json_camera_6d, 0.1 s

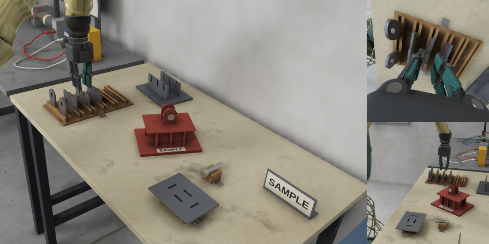R -365 -144 1365, -7 86 51, 76 -28 59, 26. Base. Camera 708, 8 -86 -51
{"arm": {"position": [-0.365, -0.144, 1.365], "rotation": [-0.650, -0.425, 0.630, 0.757, -0.283, 0.589], "gripper": 0.026}, "base": [0.000, 0.000, 0.000]}

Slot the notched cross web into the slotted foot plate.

{"arm": {"position": [-0.367, -0.127, 1.376], "rotation": [-0.650, -0.425, 0.630, 0.757, -0.283, 0.589], "gripper": 0.026}, "base": [0.000, 0.000, 0.000]}
